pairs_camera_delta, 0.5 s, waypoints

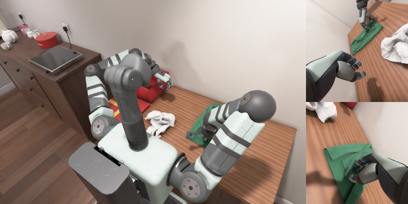R 267 173 1004, 12 73 67, 26 -68 69, 23, tips 13 21 105, 18 57 106, 4 57 105, -10 56 102. L 69 -79 1131, 15 66 73, -93 -17 34, 18, tips 13 -24 105, 18 -54 106, 3 -55 106, -11 -54 102. Base. Camera 863, -11 -73 -67

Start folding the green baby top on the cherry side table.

R: position x=+0 y=-2 z=-1 grip=-1 thumb thumb_x=+0 thumb_y=+1 thumb_z=+0 index index_x=+0 index_y=+0 index_z=+0 middle middle_x=+0 middle_y=+0 middle_z=+0 ring ring_x=+0 ring_y=+1 ring_z=+0 | L: rotation rx=+0.0 ry=+0.0 rz=+0.0 thumb thumb_x=+0 thumb_y=+1 thumb_z=+0 index index_x=+0 index_y=+0 index_z=+0 middle middle_x=+0 middle_y=+0 middle_z=+0 ring ring_x=+0 ring_y=+0 ring_z=+0 | base forward=+0 left=+0 turn_left=+0.0
